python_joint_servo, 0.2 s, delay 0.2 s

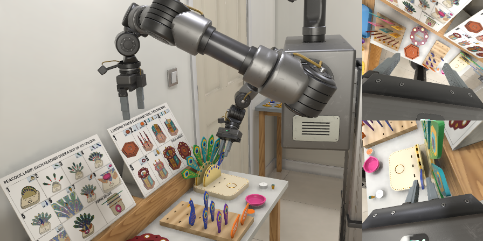R joints 66 73 -117 82 -16 33 38, 417 -487 864, 23 60 -77, 93 -36 0, 20. L joints 120 7 -111 73 -84 33 152, 584 113 1245, 0 0 -100, 0 -100 0, 110. Torso joints 856. Base. Camera 100 1225 1571, 27 -92 -29, -96 -27 -6
right.servo_j([1.157, 1.278, -2.046, 1.429, -0.285, 0.576, 0.661])
right.gripper.move(0.020)
left.servo_j([2.099, 0.124, -1.937, 1.275, -1.458, 0.585, 2.656])
left.gripper.move(0.110)
torso.move(0.856)
base.move(0.000, 0.000, 0.000)

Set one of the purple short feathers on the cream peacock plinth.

right.servo_j([1.205, 1.329, -2.047, 1.469, -0.344, 0.574, 0.636])
left.servo_j([2.100, 0.127, -1.935, 1.281, -1.458, 0.583, 2.661])
